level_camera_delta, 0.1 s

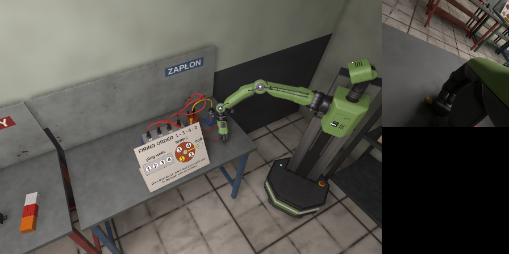R 216 1333 1085, -1 100 -2, 9 -2 -100, 28, tips 15 25 124, 23 68 125, 6 69 125, -10 40 66. Base. Camera 1348, -1 75 67, 100 1 0

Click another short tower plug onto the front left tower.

R500501500500500500492t500504500i500496500m500495500r500500499 B500500500
